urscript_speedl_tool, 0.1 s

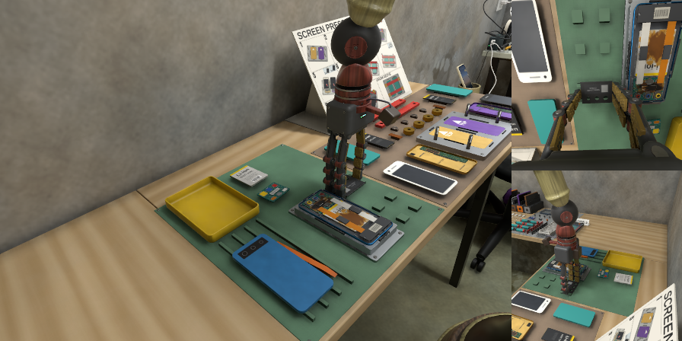R 157 413 614, 0 100 0, -74 0 -67, 65. Camera 437, -5 52 85, 100 9 0

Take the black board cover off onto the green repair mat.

speedl(in_tool([0.000, 0.000, 0.000, 0.00, 0.00, 0.00]), a=5)
rq_move(100)
